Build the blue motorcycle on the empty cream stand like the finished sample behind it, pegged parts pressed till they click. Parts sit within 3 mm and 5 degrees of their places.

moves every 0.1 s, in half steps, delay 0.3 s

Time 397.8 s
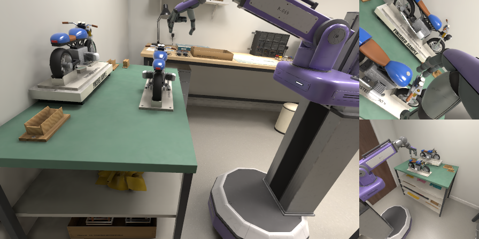C528 R505512482499598518400500495075t515503622i524592622m506593623r491531578l482532570e557469474

done
